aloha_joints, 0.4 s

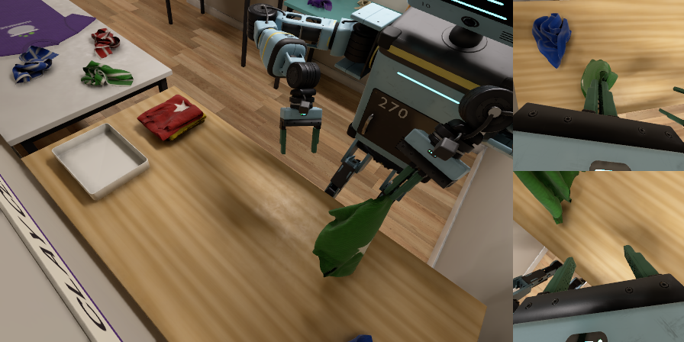R joints 102 66 -89 137 -104 59 -158, 389 -176 257, 33 42 -85, 79 -61 0, 85. L joints 138 34 -101 114 94 -74 65, 468 96 407, 43 -13 -89, -27 -96 1, 4. Torso joints 484. Base. Camera 921 84 844, -50 -38 -78, -69 71 10
[2.408, 0.598, -1.764, 1.992, 1.635, -1.292, 1.133, 0.04, 1.784, 1.155, -1.553, 2.393, -1.811, 1.036, -2.756, 0.77, 0.484, 0.000, 0.000, 0.000]

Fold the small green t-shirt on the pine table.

[2.374, 0.478, -1.734, 1.813, 1.647, -1.269, 1.014, 0.00, 1.826, 1.211, -1.501, 2.333, -1.660, 1.032, -2.899, 0.89, 0.485, 0.000, 0.000, 0.000]
